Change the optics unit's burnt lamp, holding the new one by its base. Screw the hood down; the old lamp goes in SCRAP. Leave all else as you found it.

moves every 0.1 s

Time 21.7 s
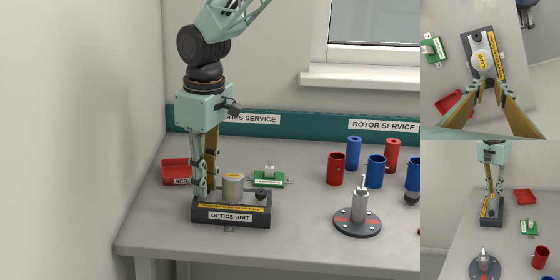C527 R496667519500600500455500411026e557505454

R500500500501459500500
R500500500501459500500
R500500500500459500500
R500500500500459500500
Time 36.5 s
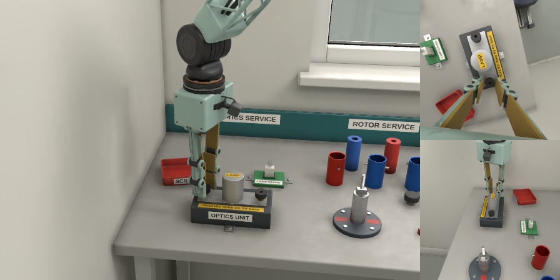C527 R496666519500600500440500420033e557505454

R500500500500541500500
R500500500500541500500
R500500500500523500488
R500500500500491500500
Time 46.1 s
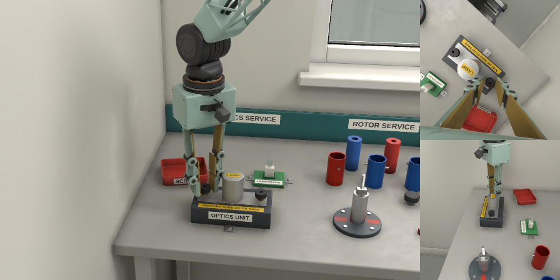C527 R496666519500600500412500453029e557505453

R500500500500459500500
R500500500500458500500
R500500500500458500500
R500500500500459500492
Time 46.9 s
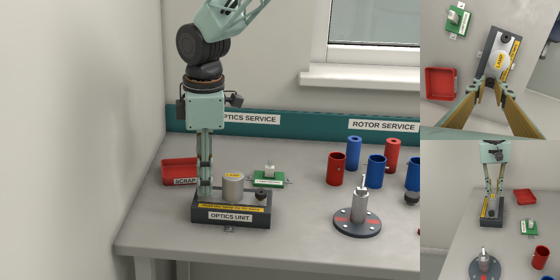C527 R496666519500600500506500400026e557505454

R500500500500458500500
R500500500500458500500
R500500500500459500500
R500500500500462500500
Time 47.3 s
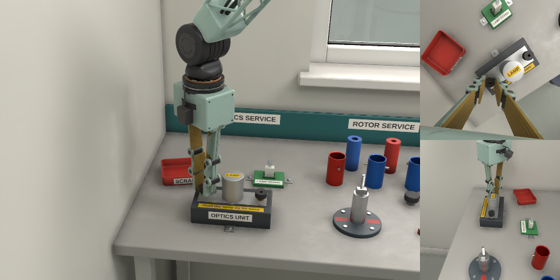C527 R496666519500600500568500427026e557505454

R500499500500476500500
R500497500
hold
hold
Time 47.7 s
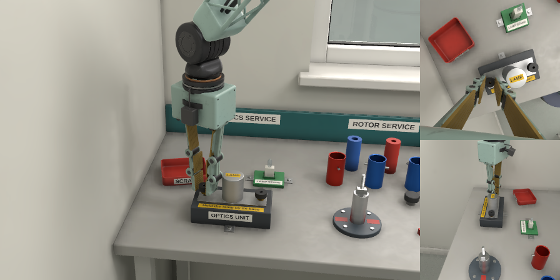C527 R496666519500600500582500443026e557504453

R500501500500500500500
hold
R500499500500500500490
R500493499
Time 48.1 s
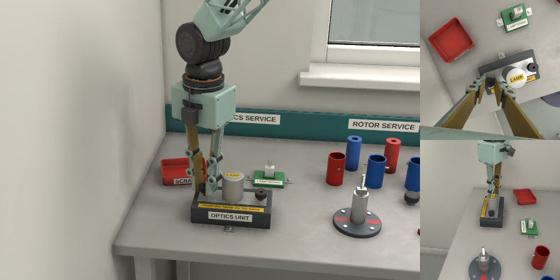C527 R496666519500600500582500443026e557504453

R498487496
R490486485
R481490473
R473495461
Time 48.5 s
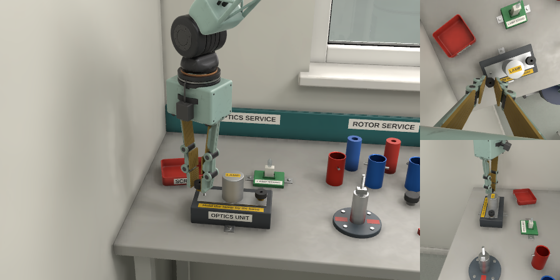C527 R492661513500600500582500442026e556501449

R470500457
R474509461
R480520471
R488533484
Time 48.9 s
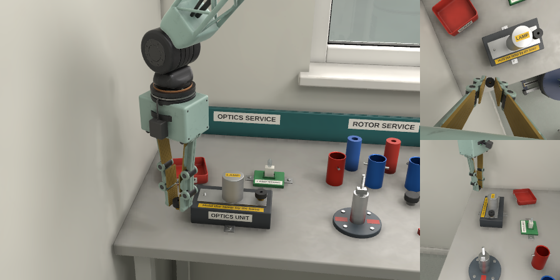C527 R481664497501600501582499443026e548501440

R495542493
R499537499
R501525501
R501511501
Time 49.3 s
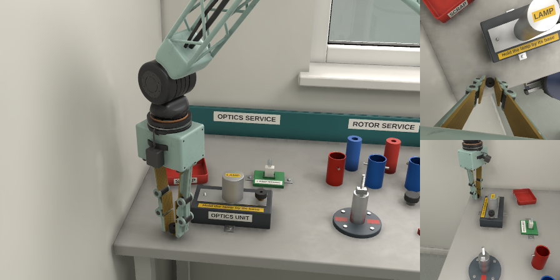C527 R480678496501600499582499443026e543510443

R500505500501500501513
R500501500
R500501500500500500500
hold
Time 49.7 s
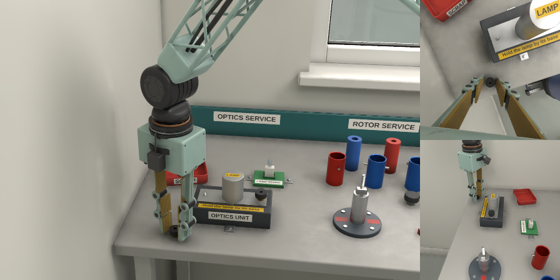C527 R480680496500600500582500443039e543510443

hold
hold
R500487500
R500473500
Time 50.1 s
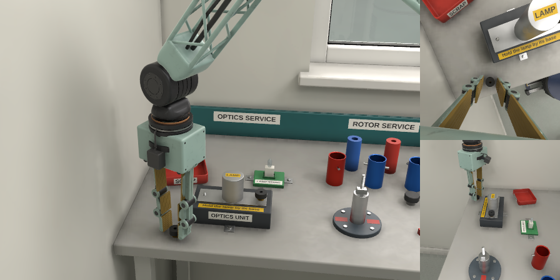C527 R480677496500600500582500443039e543509443

R501460500500503500500
R503459501500508500500
R505461502499518500500
R508464503499528500500
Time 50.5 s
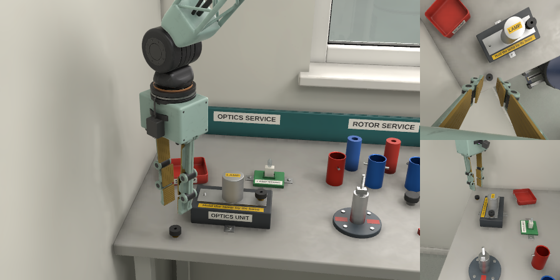C527 R481660496499600500570501429039e549499439

R511469505499534499500
R515470505499535499497
R518475508500534499500
R524480509499534499500
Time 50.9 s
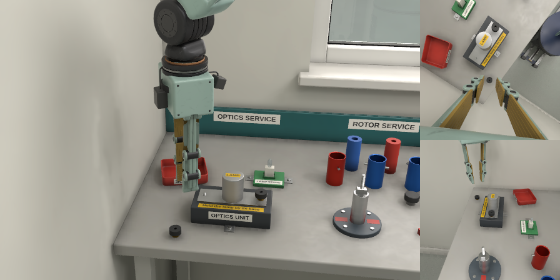C527 R488648499499600501526501404036e556490437

R528487512499534499500
R531493513499534499500
R531497512500534499500
R532499512500535499500
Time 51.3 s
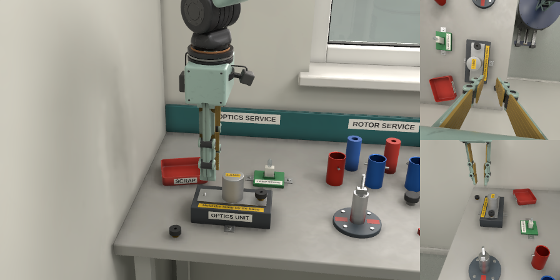C527 R501645503499600500476500403036e564485439

R532500513500534499500
R532501513500534499500
R532500513500534499500
R532500512500534499500
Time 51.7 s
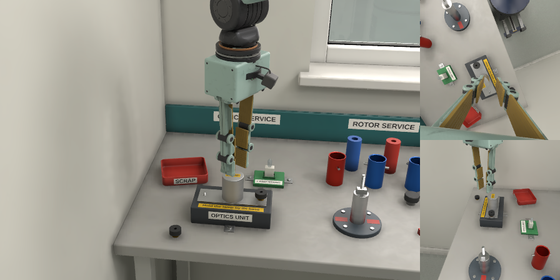C527 R515645509499600500432500427036e572482442

R532503513500534499500
R531506512500533499500
R527514511500527499500
R521522508500519499500
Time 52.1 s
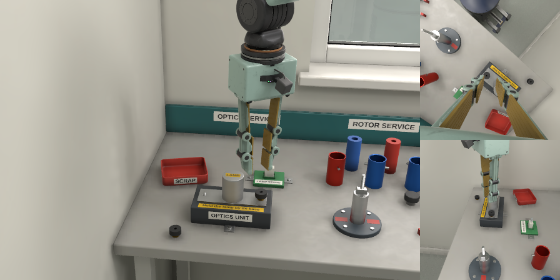C527 R527649513499600500407499462036e578481447

R512535505500510499500
R504541502
R500538500
R500528499
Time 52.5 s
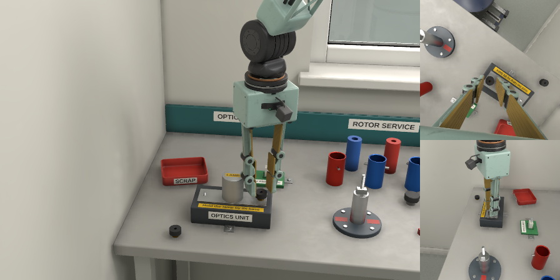C527 R529665514500600499405500468036e575489454

R500514499
hold
R500500500
hold
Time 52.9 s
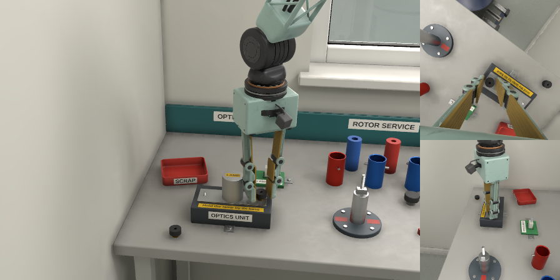C527 R529667514500600500405500467036e574491455

hold
hold
R500500500500500500481
R500500500
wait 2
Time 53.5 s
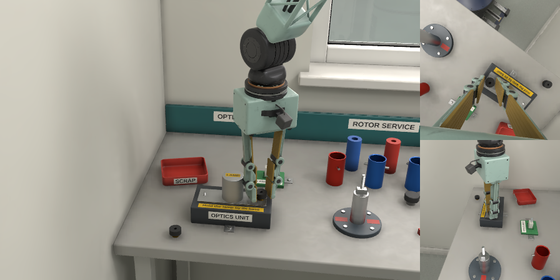C527 R529667514500600500405500467033e574491455

hold
hold
R500500500500491500500
R500500500500475500500
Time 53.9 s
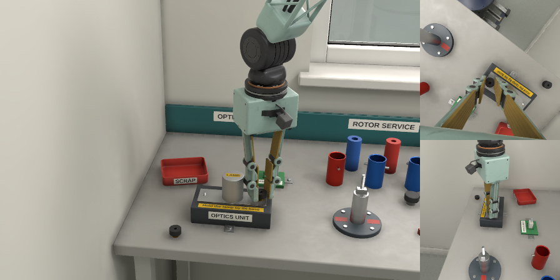C527 R529667514500600500407500463025e574491455

R500500500500463500500
R500500500500459500490
R500500500500458500500
R500500500500458500500
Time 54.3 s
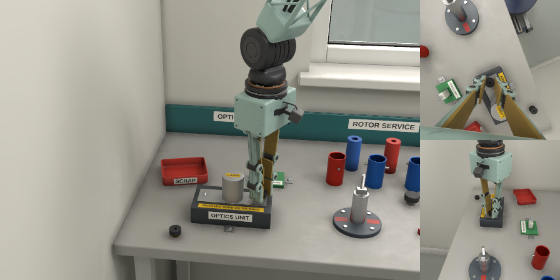C527 R529667514500600500442500419025e574491455

R500500500500459500500
R500500500500459500500
R500500500500459500500
R500500500500459500500
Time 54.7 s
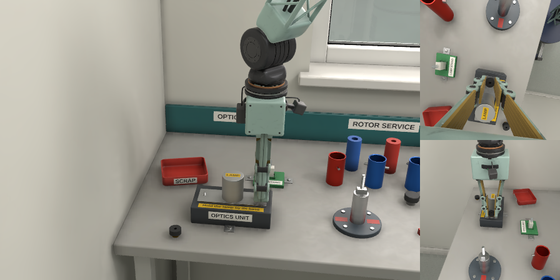C527 R529667514500600500498500400025e574491455

R500500500500459500500
R500500500500459500500
R500500500500459500500
R500500500500458500500
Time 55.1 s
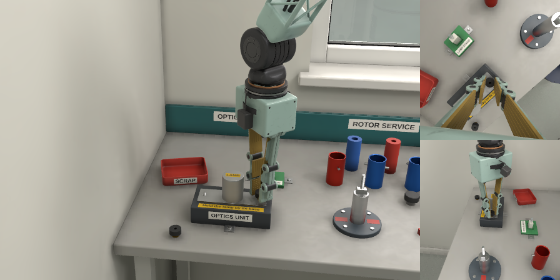C527 R529667514500600500555500417025e574491455

R500500500500464500510
R500500500500493500508
R500500499500523500500
R500500500500539500500
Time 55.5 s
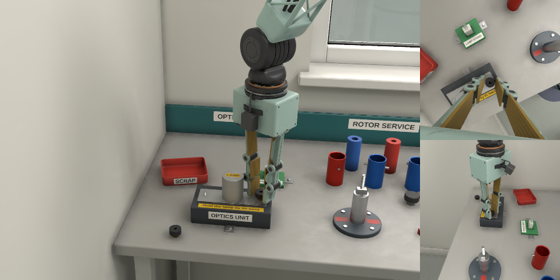C527 R529667514500600500567500425033e574491455

R500500500500542500500
R500500500500542500500
R500500500500541500500
R500500500500541500500
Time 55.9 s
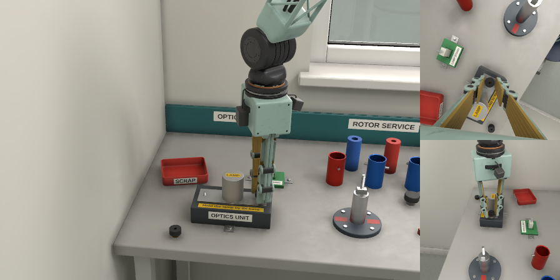C527 R529667514500600500512500401033e574491455

R500500500500541500500
R500500500500541500500
R500500500500541500500
R500500500500542500500
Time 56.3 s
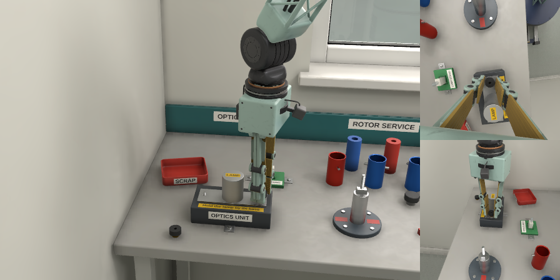C527 R529667514500600500453500412033e574491455

R500500500500542500500
R500500500500541500500
R500500500500541500500
R500500500500523500488
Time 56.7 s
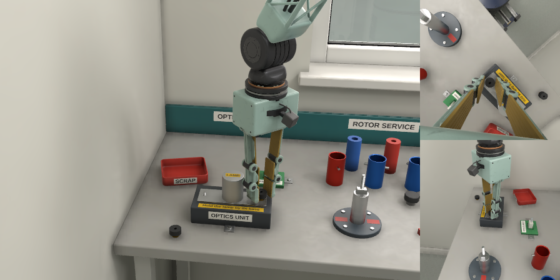C527 R529667514500600500411500455033e574491455

R500499500500491500500
R500500500500467500500
R500499500500458500500
R500499500500458500500
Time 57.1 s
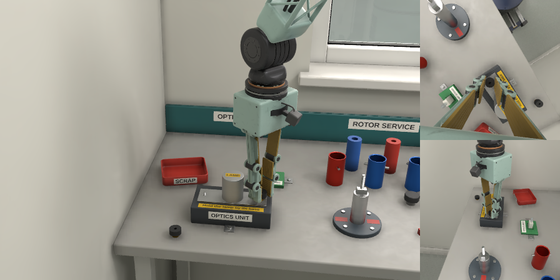C527 R529667514500600500430500429026e574491455

R500499500500458500492
R500499500500458500500
R500499500500459500500
R500499500500459500500
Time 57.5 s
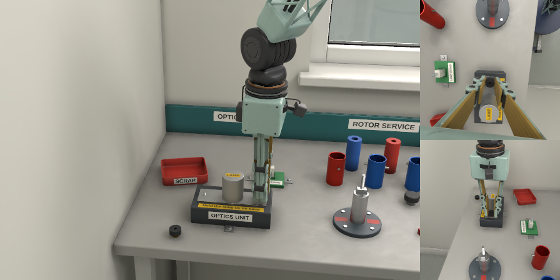C527 R529667514500600500483500401026e574491455

R500499500500459500500
R500500500500459500500
R500500500500459500500
R499500499500459500500
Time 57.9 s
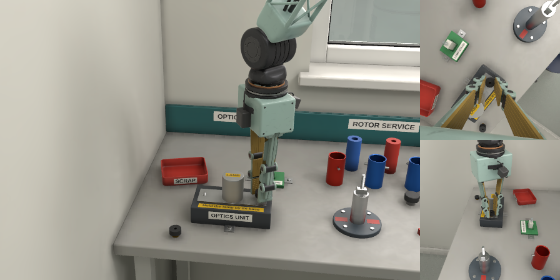C527 R529667514500600500542500409026e574491455

R500500499500459500500
R500500499500461500500
R500500500500475500500
hold
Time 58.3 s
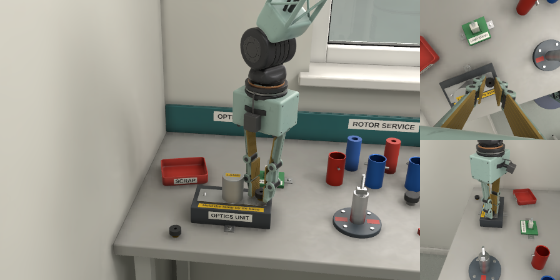C527 R529667514500600500580500440026e574491455

hold
hold
R500500499500517500510
R500500499500534500506
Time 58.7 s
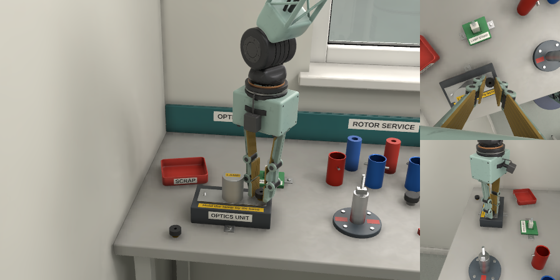C527 R529667514500600500577500436026e574491455

R500500499500541500500
R500499500500542500500
R500499501500542500500
R500500500500541500500
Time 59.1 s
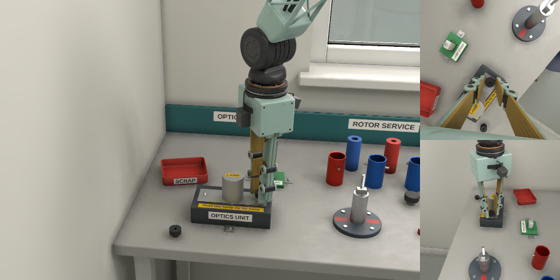C527 R529667514500600500534500406033e574491455

R500500500500541500500
R500500500500541500500
R500500500500541500500
R500500500500541500500
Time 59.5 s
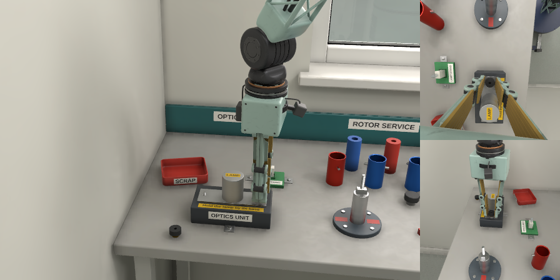C527 R529667514500600500467500406033e574491455

R500500500500541500500
R500500500500541500500
R500500500500541500500
R500500500500541500500
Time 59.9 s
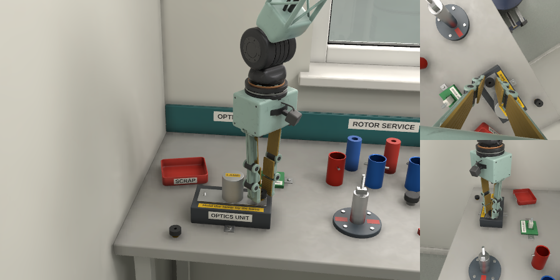C527 R529667514500600500419500441032e574491455

R500500500500524500489
R500500500500491500500
R500500500500467500500
R500500500500458500500
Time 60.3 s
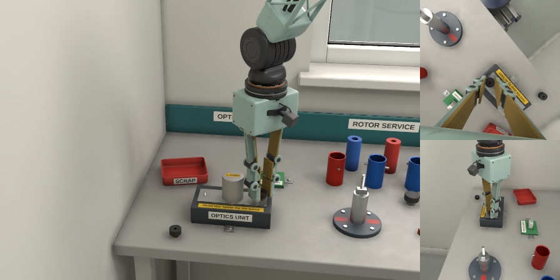C527 R529667514500600500420500441025e574491455

R500500500500458500500
R500500500500458500494
R500500500500459500500
R500500500500459500500
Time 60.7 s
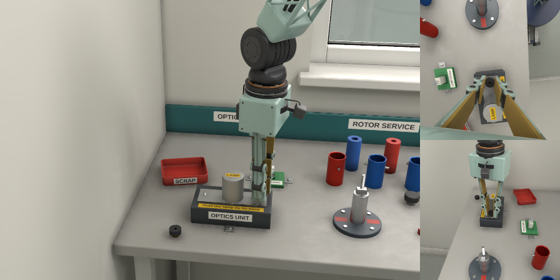C527 R529667514500600500469500405025e574491455

R500500500500459500500
R500500500500459500500
R500500500500459500500
R500500500500459500500
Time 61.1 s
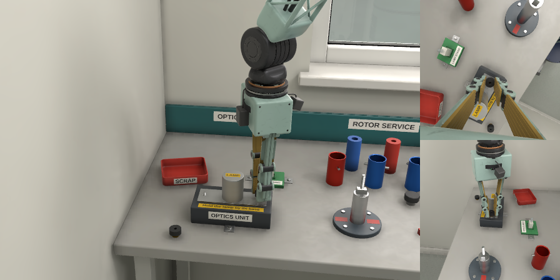C527 R529667514500600500528500404025e574491455

R500500500500458500500
R500500500500458500500
R500500500500464500510
R500500499500493500508
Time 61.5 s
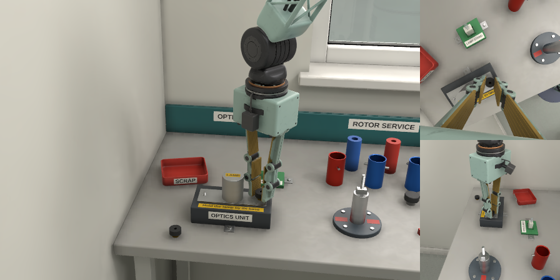C527 R529667514500600500576500436025e574491455

R500500499500523500500
R500500500500539500500
R500500501500542500500
R500500500500542500500
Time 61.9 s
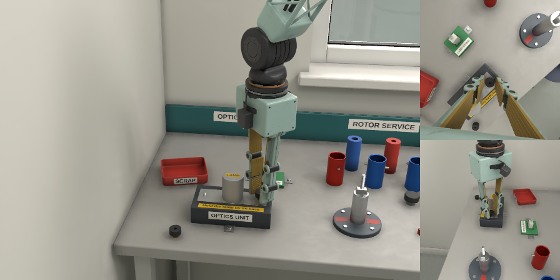C527 R529667514500600500541500409033e574491455

R500500500500541500500
R500500500500541500500
R500500500500542500500
R500500500500542500500
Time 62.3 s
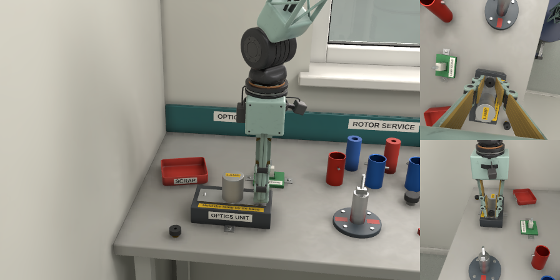C527 R529667514500600500481500402033e574491455

R500500500500541500500
R500500500500541500500
R500500500500541500500
R500500500500541500500
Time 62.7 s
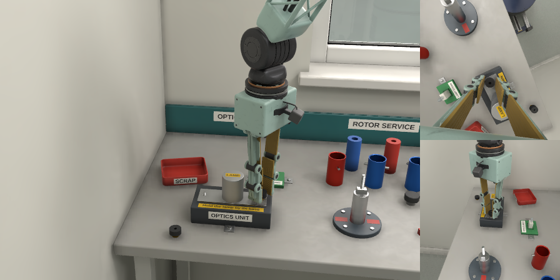C527 R529667514500600500434500425033e574491454

R500500500500541500500
R500500500500523500488
R500500500500491500500
R500500500500467500500
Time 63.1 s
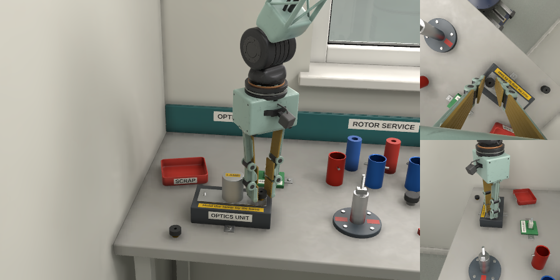C527 R529667514500600500409500458032e574491454

R500500500500458500500
R500500500500458500500
R500500500500459500492
R500500500500459500500
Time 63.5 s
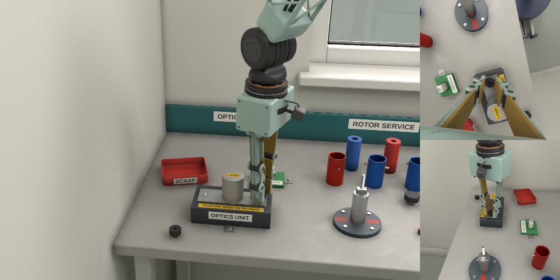C527 R529667514500600500454500411027e574491454

R500500500500458500500
R500500500500458500500
R500500500500459500500
R500500500500459500500
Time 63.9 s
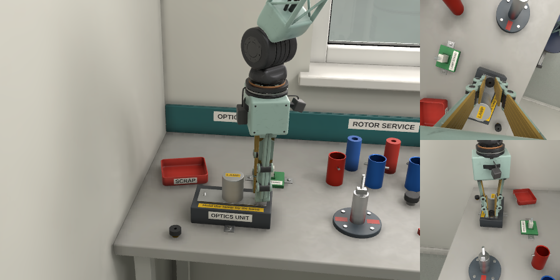C527 R529667514500600500514500401027e574491455

R500500500500459500500
R500500500500459500500
R500500500500459500500
R500500500500461500500
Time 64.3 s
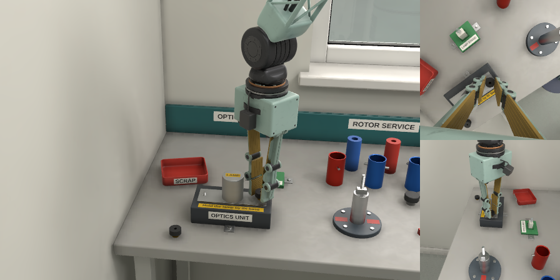C527 R529667514500600500562500421027e574491455

R500500499500475500500
hold
hold
hold
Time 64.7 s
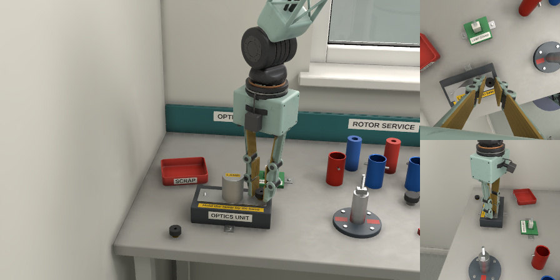C527 R529667514500600500582500443027e574491455

R500500500500517500510
R500500500500534500506
R500500500500542500500
R500500500500542500500
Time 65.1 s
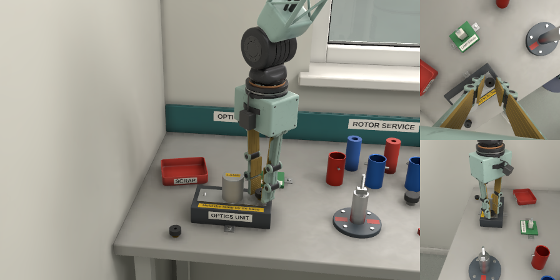C527 R529667514500600500554500416033e574491455

R500500500500542500500
R500500500500541500500
R500500500500541500500
R500500500500541500500
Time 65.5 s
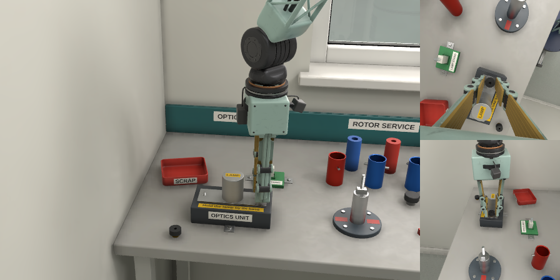C527 R529667514500600500497500400033e574491455

R500500500500541500500
R500500500500541500500
R500500500500541500500
R500500500500541500500
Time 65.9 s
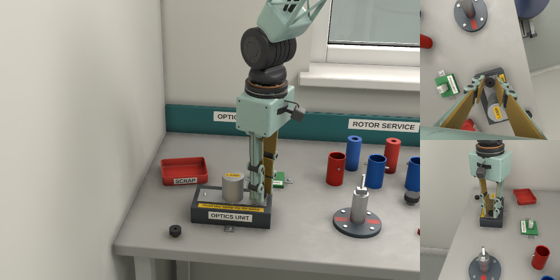C527 R529667514500600500440500420033e574491454

R500500500500541500500
R500500500500542500500
R500500500500523500488
R500500500500491500500
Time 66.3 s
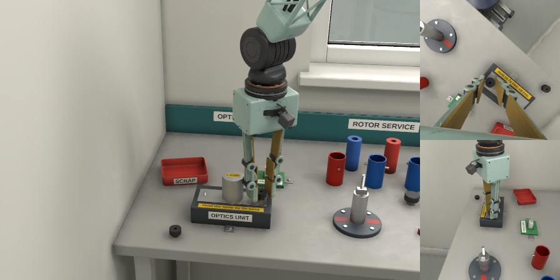C527 R529667514500600500408501460033e574491454

R500500500500467500500
R500500500500459500500
R500500500500458500500
R500500500500458500500
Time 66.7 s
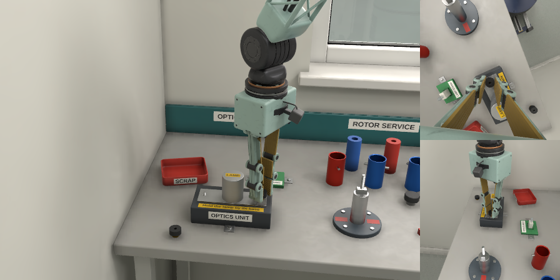C527 R529667514500600500441500419026e574491454

R500500500500458500493
R500500500500458500504
R500500500500459500500
R500500500500459500500
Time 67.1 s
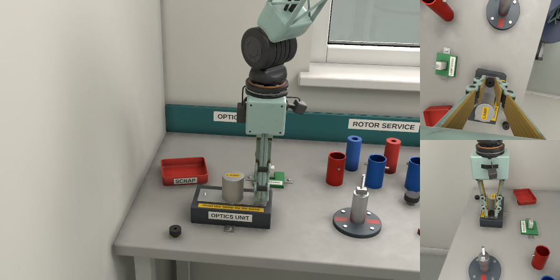C527 R529667514500600500499500400026e574491455

R500500500500459500500
R500500500500459499500
R500500500500459499500
R500500500500459500500
